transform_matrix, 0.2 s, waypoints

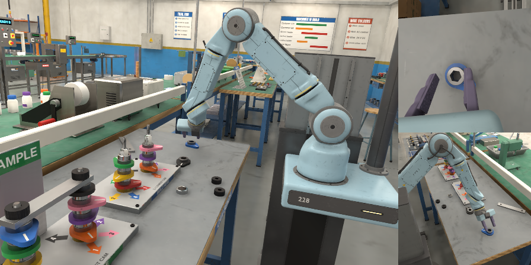R -124 -473 46, -63 -12 -76, -19 98 0, 46. Camera 1038 -144 404, -93 -26 -27, -28 96 6
matrix: -0.749 -0.193 -0.633 -0.124 -0.149 0.981 -0.124 -0.473 0.645 0.002 -0.764 0.046; gripper: 0.046

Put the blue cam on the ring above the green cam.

matrix: -0.749 -0.192 -0.634 -0.125 -0.148 0.981 -0.122 -0.475 0.645 0.002 -0.764 0.030
